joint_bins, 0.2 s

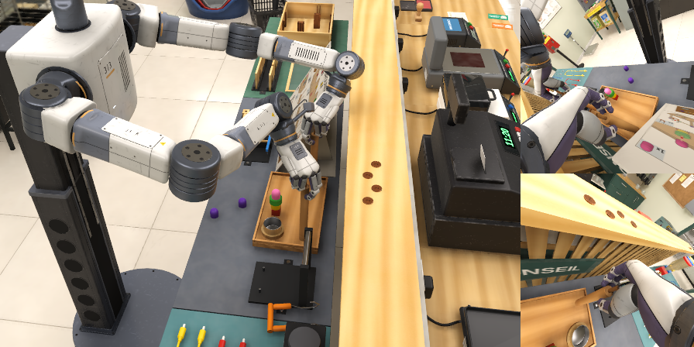R joints 79 16 -93 87 46 -100 114, 600 -64 1000, 0 0 -100, 73 -68 0, 23, tips 15 28 124, 24 66 125, 6 67 125, -10 41 57, -22 41 52. L joints 73 20 -68 43 103 -102 -108, 610 165 1001, 0 -1 -100, 66 76 -1, 23, tips 16 -28 124, 24 -66 125, 6 -66 125, -9 -40 57, -22 -40 52. Torso joints 794. Camera 659 -1074 1887, -13 76 -64, 99 15 -2

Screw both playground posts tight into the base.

128 128 128 128 128 128 128 65 128 128 128 128 128 128 128 128 128 128 127 130 129 128 131 128 128 128 129 128 128 128 66 127 128 128 128 128 128 128 128 128 127 128 132 127 129 130 128
